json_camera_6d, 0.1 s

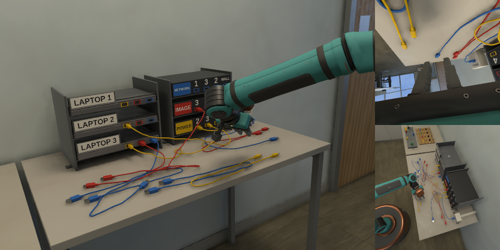R 203 25 1139, 49 42 76, -79 -16 59, 24. Camera 471, -5 -95 -30
{"arm": {"position": [0.203, 0.025, 1.139], "rotation": [-0.373, 0.893, -0.251, -0.789, -0.162, 0.593], "gripper": 0.024}}

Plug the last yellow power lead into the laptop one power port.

{"arm": {"position": [0.220, 0.063, 1.123], "rotation": [-0.479, 0.867, -0.141, -0.602, -0.207, 0.771], "gripper": 0.024}}
